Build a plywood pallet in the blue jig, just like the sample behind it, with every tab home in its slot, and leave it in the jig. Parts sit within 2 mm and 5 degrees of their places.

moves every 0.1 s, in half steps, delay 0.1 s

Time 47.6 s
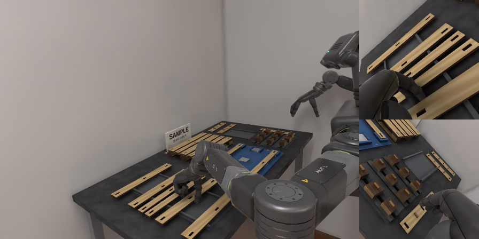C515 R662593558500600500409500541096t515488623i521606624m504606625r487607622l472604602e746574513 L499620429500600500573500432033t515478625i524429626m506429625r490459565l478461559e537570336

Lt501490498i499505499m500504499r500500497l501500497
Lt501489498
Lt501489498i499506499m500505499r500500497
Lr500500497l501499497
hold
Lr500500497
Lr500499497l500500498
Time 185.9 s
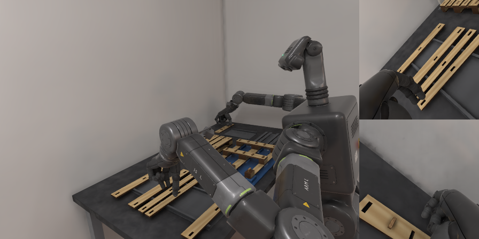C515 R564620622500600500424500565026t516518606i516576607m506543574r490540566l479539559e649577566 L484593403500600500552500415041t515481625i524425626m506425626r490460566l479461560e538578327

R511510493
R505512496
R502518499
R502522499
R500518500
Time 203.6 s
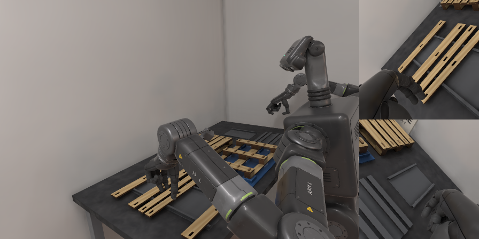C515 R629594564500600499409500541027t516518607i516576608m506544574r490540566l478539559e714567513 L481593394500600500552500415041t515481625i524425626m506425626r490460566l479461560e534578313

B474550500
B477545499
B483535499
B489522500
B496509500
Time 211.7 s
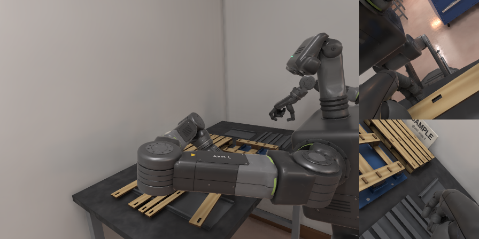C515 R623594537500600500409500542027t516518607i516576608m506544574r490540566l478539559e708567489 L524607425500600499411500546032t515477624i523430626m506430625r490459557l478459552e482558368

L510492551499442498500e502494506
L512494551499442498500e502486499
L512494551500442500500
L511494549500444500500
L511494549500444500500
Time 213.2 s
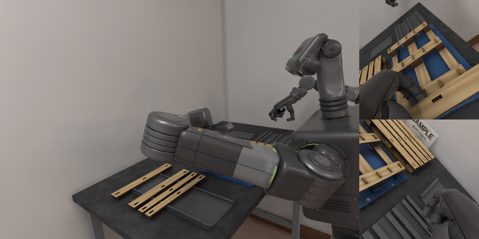C515 R622594537500600500409500541027t516518607i516576608m506544574r490540566l478539559e708567489 L533603465503600498446500416032t515477624i524430626m506430625r490458556l478458551e488540376

L511494549502442499500e549418543
L511492549500444500500e562412552
L511492549500444500500e578408557
L512494551500442500500e583420562
L512494551502442499500e571450562
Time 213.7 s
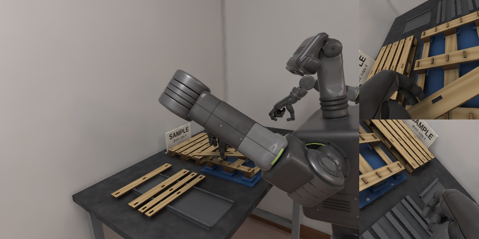C515 R623594537500600500409500542027t516518607i516576608m506544574r490540566l478539559e708567489 L536602478504600499492500400032t514477624i524431626m506430626r489457556l478458551e504519389

L512492551502442499500t502490498e547480558
L512492551501442498500e531502560
L512492551501442498500e523516562
L511494549499442498500e522526565
L512496551500442500500e525532570
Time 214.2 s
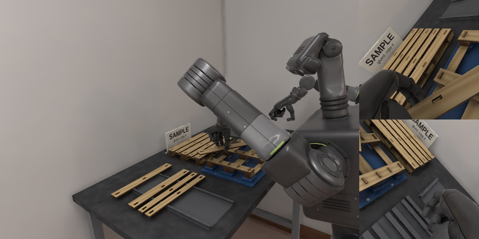C515 R622594537500600500409500541027t516518607i516576608m506544574r490540566l478539559e708567489 L539601491505600502540500409032t515477624i524431626m506430626r489457556l478458551e512520404

L512494551500442500500e534530572
L512502544502448499500e533532566
L509516535502456499500e527538559
L506528523500470500500e515542548
L501530512500484500500e502538531
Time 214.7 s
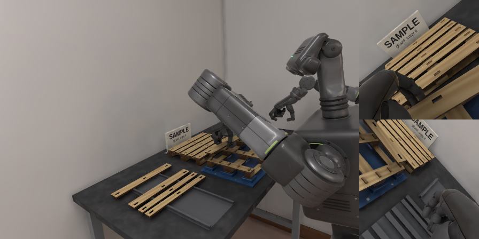C515 R623594537500600500409500542027t516518607i516576608m506544574r490540566l478539559e708567489 L541604502504600504573500432032t515477624i524431626m506430626r489457556l478458551e518529419

L501522502e494528514
L499510498e495514505
Le501504504
hold
hold
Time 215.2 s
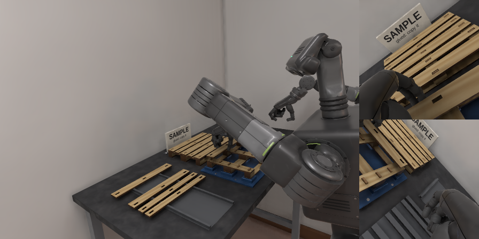C515 R622594537500600500409500541027t516518607i516576608m506544574r490540566l478539559e708567489 L541607502504600504575500434032t515477624i524431626m506430626r489457556l478458551e517532420

L500504500502500499500
L501508502504500501500e493518506
L500512500e492524508
L499510498e491522506
L499508498e488522503
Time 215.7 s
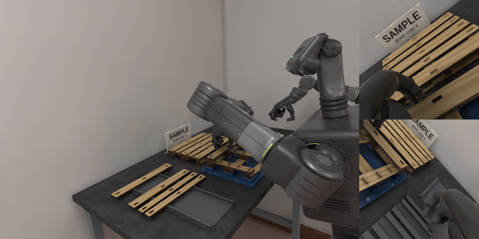C515 R622594537500600500409500541027t516518607i516576608m506544574r490540566l478539559e708567489 L542609503503600506575501434032t515477624i524431626m506430626r489457556l478458551e516536421

L499504498e488522503
Re500504500 L499506496e491522505
L499502498e493518504
hold
L499498498
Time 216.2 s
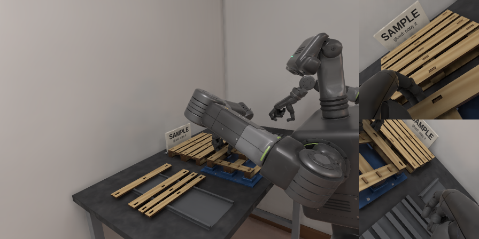C515 R622594537500600500409500542027t516518607i516576608m506544574r490540566l478539559e708567489 L541611503503600506575501434032t515477624i524431626m506430625r489457556l478458551e513540422

hold
hold
hold
L501500498e499508502
L501502498e494514502
Le497512503
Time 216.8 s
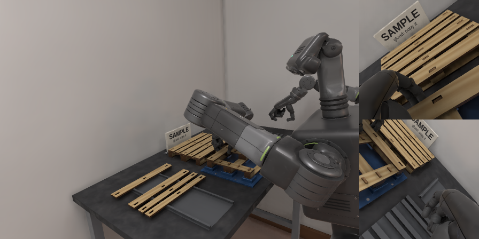C515 R622594537500600500409500541027t516518607i516576608m506544574r490540566l478539559e708567490 L542611503503600506575501434032t515477624i524431626m506430625r489457556l478458551e512542422

L499500498
hold
hold
Lt500495499i500503499m500502499e499508502
L499498498t500501500i500501500m500501500e495518504
L499496498i500499500m500499500e492520502
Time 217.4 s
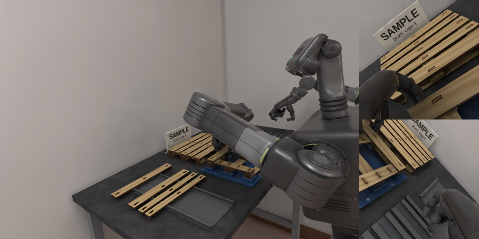C515 R622594537500600500409500542027t516518607i516576608m506544574r490540566l478539559e708568490 L542611503503600506575502434032t515477624i524431626m506430625r489457556l478458551e512543422

Lt500501500i500498500m500498500e494516502
L499496498t500502500i500497500m500497500e494516502
L499492498t500503500i500497500m500497500e494514500
L499482496i500497500m500497500e494514500
L497468497t500501500i500497500r500500503l500501501e495504497
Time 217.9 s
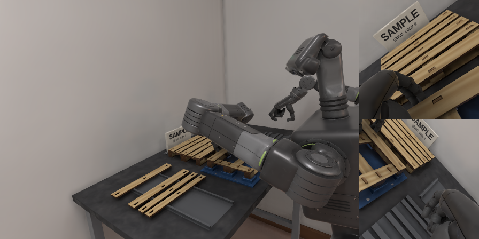C515 R622594537500600500409500542027t516518607i516576608m506544574r490540566l478539559e708567490 L542611503503600506575501434038t514480624i524428626m506427626r489457556l478458551e510547422

L483456490r500500504l501502505
L464450483i500499500r500501504l500502504
L433466468498500501500t501499500r501504505l501502504
L410488458i500501500r501503504l501501504
L398506453498500501500r500502504l501500504e447506434
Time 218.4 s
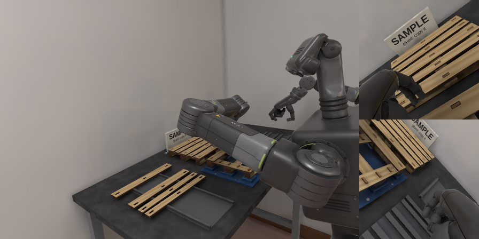C515 R623594537499600500409500542027t516518607i516576608m506544574r490540566l478539559e708567490 L535602500503600505575501434041t514481624i524425626m506426625r490459561l478461555e505545416

L396508454r500500502e450506431
L399508455498500501500r500500502e457508435
L396510454r500499501l500500501e459514432
L396506454499500502500e465510433
L398508451499500502500e469512432
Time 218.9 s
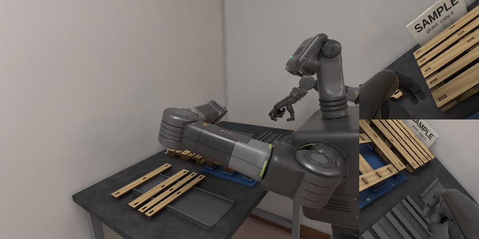C515 R622594537499600500409500542027t516518607i516576608m506544574r490540566l478539559e708567489 L506604488503600504575500434040t515481624i524426626m506426625r490460566l479461559e491548395

L398510453e472516435
L396508454498500501500e477514438
L396508454
L396504454499500502500
L398510451
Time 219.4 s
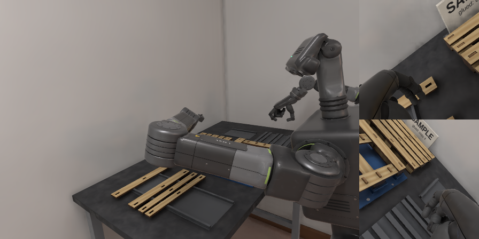C515 R622594537500600500409500542027t516518607i516576608m506544574r490540566l478539559e708567489 L480607477502600502575500434040t515481624i524426626m506425625r490460566l479461560e485552379

L398510453499500502500
L398508453e493510458
L401508457498498501500
L414512459
L435518468
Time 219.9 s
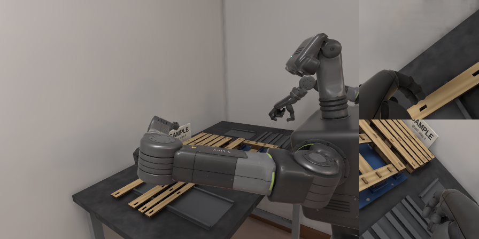C515 R622594537500600500409500541027t516518607i516576608m506544574r490540566l478539559e708567489 L455610466501600500575499434040t515481624i524426626m506425625r490460566l479461560e483556370

L459520480501500502500
L478518489
L492512494
hold
hold
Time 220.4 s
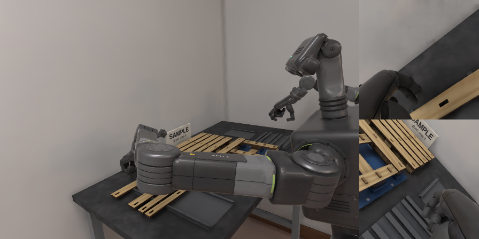C515 R622594537500600500409500542027t516518607i516576608m506544574r490540566l478539559e708567489 L447614462500600500575500434040t515481624i524426626m506425625r490460566l479461560e482559369

hold
hold
hold
L504496499
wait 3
L496508501500502500500
